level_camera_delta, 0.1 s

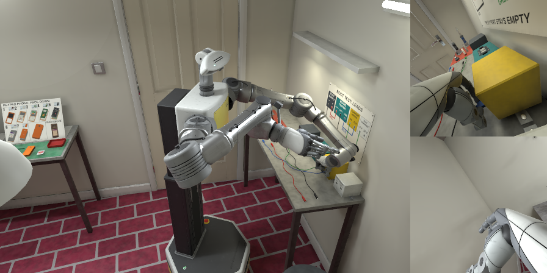R 367 531 759, 95 30 7, 11 -12 -99, 54, tips 11 2 134, 16 96 135, 6 47 81, -11 44 72. L 607 1057 1238, 6 100 7, 26 5 -96, 1, tips 18 -41 122, 20 -68 124, 7 -48 68, -11 -47 60. Base. Camera 1894, -3 53 85, 100 5 0

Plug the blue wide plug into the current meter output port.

R521553492497501519487t502510496i500490491m500500501r500500501 L498488499500500500501t500500500i501500500m500500500r500500500 B500500500
